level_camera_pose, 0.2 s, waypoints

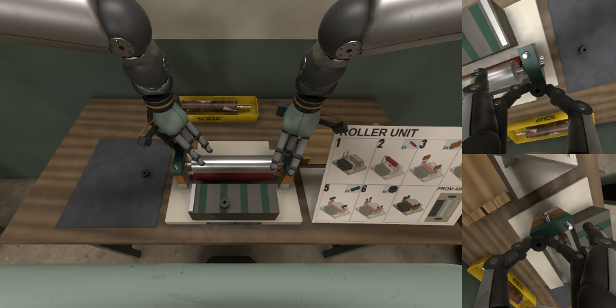R 162 420 319, 0 100 -1, -39 -1 -92, 20, tips 0 -20 144, 23 78 145, 0 17 146, -23 78 146. L -149 419 320, 1 100 -1, -92 2 40, 19, tips 0 18 144, 23 -87 141, 0 -19 147, -23 -87 141. Base. Head 0 55. Camera 558, 0 82 57, 100 0 0
R541605330500600499461499408020t500500500i500500500m500500500r500500500 L463605330501600499408502540019t500500500i500500500m500500500r500500500 B500500500 E500500

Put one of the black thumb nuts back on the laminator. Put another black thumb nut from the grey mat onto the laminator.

R541606330500600499444500417005t500519492m500471486r500501499 L463606330499600500417499556005t500482492m500532485
